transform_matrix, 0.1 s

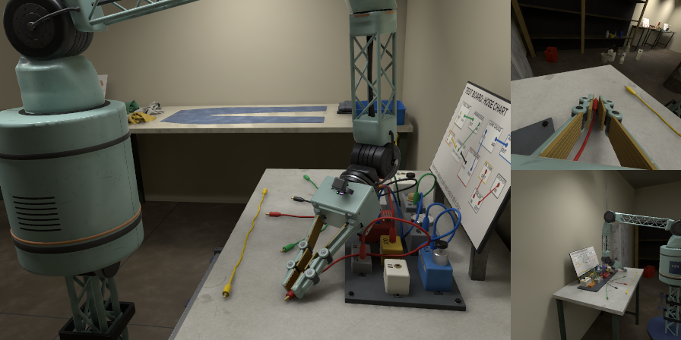R -129 -537 16, -69 48 -54, 57 82 0, 12. Base. Camera -886 -612 501, 93 18 -31, 17 -98 -5
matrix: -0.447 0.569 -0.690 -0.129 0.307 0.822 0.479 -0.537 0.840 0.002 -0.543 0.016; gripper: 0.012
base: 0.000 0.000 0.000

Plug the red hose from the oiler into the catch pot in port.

matrix: -0.447 0.569 -0.690 -0.129 0.308 0.822 0.479 -0.537 0.840 0.002 -0.543 0.018; gripper: 0.000
